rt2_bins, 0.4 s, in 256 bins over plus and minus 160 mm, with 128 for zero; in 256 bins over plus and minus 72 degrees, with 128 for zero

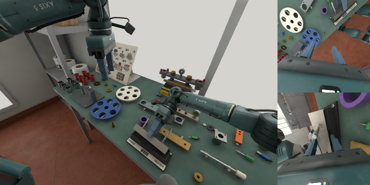R 383 22 61, -73 42 -54, 48 -24 -84, 45. L 439 202 307, 0 0 -100, -99 -12 0, 56. Base. Camera 114 19 482, 78 17 -60, 22 -98 0

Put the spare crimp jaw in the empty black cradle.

0 128 128 128 128 128 128 242 128 128 128 128 128 128 124 128 128 128
